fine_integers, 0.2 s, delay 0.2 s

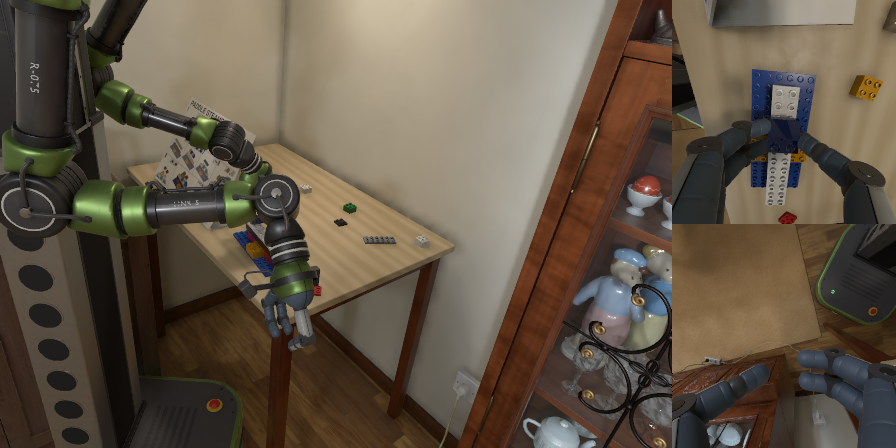R 370 -278 148, -1 -12 -99, -51 86 -10, 25, tips 0 -22 130, 12 20 130, -12 20 130. L 254 261 90, 6 3 -100, 86 51 7, 26, tips 0 21 144, 12 -22 146, -12 -22 146. Base. Camera 384 -860 698, 7 87 -48, 99 -2 11
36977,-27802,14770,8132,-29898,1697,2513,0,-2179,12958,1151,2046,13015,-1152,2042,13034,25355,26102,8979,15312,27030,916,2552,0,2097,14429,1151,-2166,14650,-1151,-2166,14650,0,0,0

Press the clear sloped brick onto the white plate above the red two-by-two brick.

36963,-27800,14774,8130,-29893,1691,2512,0,-2196,12875,1151,2004,13026,-1151,2002,13037,25297,26243,8850,15288,27033,897,1070,0,-233,13509,1152,4,13850,-1151,4,13850,-4,-3,-2
